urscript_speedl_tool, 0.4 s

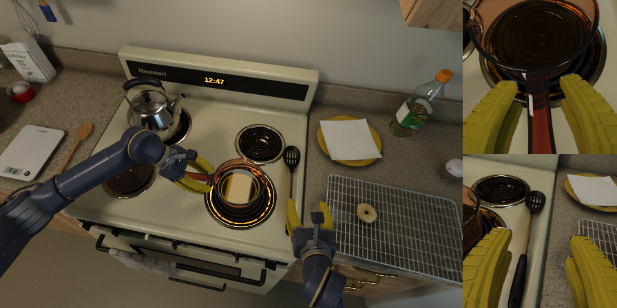R 206 704 289, 9 41 91, 100 -1 -9, 64. L -76 757 398, 69 71 -9, -13 0 -99, 47. Camera 816, 0 83 55, 100 0 0

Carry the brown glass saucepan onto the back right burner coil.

speedl(in_tool([-0.013, 0.032, -0.160, 0.12, -0.20, -0.05]), a=5) # right
rq_move(1) # right
speedl(in_tool([-0.019, 0.001, 0.026, 0.00, 0.00, 0.00]), a=5) # left
rq_move(148) # left
